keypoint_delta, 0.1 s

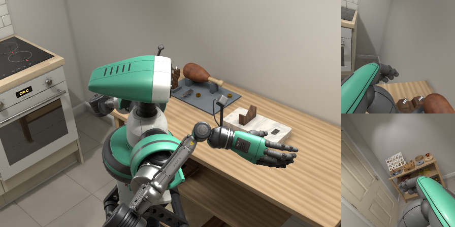R 255 791 998, 81 37 45, 51 -8 -86, 96, tips 15 -12 123, 21 106 124, 4 106 125, -13 107 122, -28 104 102. L -104 1129 2133, 58 57 58, 71 0 -71, 93, tips 15 7 124, 21 -100 125, 4 -102 125, -12 -101 122, -28 -101 104. Base. Camera 1325, -3 56 83, 100 6 0

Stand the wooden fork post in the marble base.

R500500500 L500540501485501515515500485t500487500i500512500m500512500r500512500l501509504 B500500500
